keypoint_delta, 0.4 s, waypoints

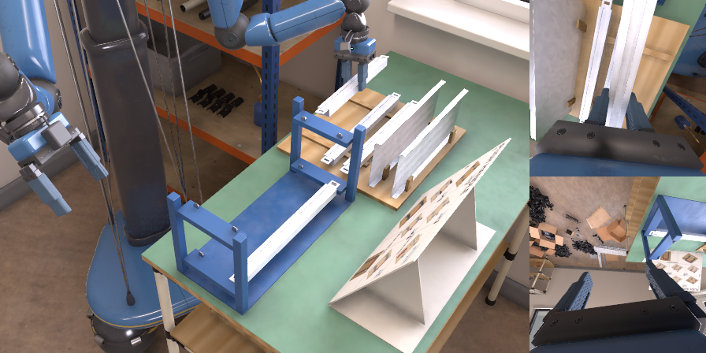R -300 705 721, 51 80 -30, 37 11 92, 94. L 242 907 1327, 9 98 -18, -83 17 53, 32. Camera 1070, 1 68 73, 100 -1 0

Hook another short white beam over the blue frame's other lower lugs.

R500500500499500500499500500 L423427409578485465527488505
